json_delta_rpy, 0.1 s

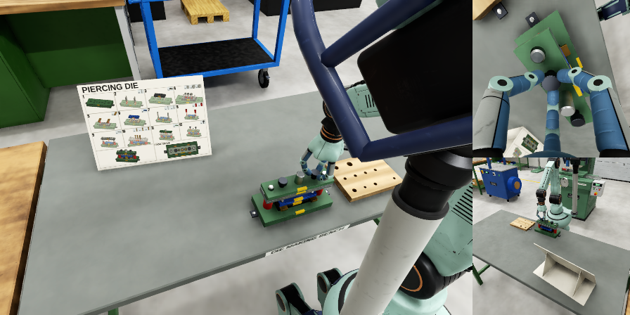R 291 33 147, 1 1 -100, -49 87 0, 22, tips 0 -19 146, 17 8 146, -15 12 146. Base. Camera -116 460 759, 64 -25 -73, -34 -94 3

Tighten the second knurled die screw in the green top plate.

{"arm": {"position": {"x": -0.8, "y": -0.6, "z": -0.3}, "rotation": {"roll": -0.1, "pitch": -0.2, "yaw": -11.7}, "grip": 0.05}}
